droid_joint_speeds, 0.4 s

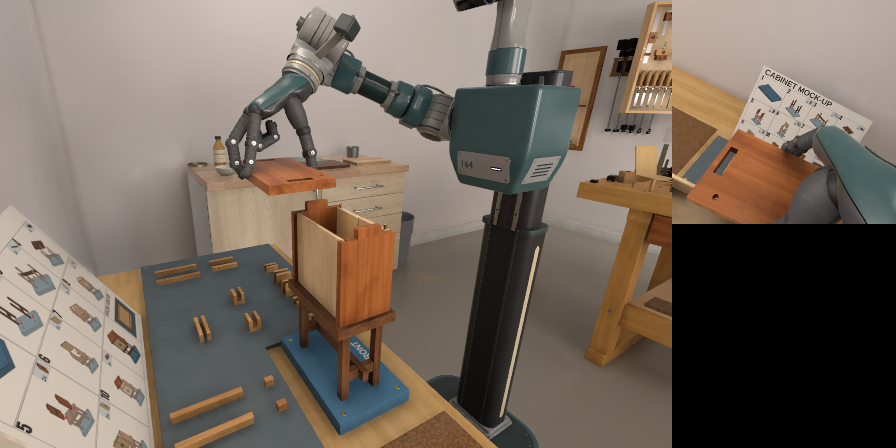R joints 116 29 -102 97 80 -64 80, 595 31 333, 0 24 -97, 100 -2 0, 91, tips 15 -6 124, 23 100 126, 6 100 125, -10 42 56, -22 42 51. Torso joints 682. Base. Camera 788 511 418, -49 -81 -32, -86 52 2

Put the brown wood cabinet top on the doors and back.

[-0.04, -0.38, 0.02, -0.02, -0.10, -0.06, 0.36, 0.21, 0.000, 0.000, 0.000, 0.000, 0.000, 0.000, 0.000, 0.000, 0.000, 0.000, 0.000, 0.000, 0.000, 0.000, 0.000, -0.002, 0.000, 0.000, 0.000]
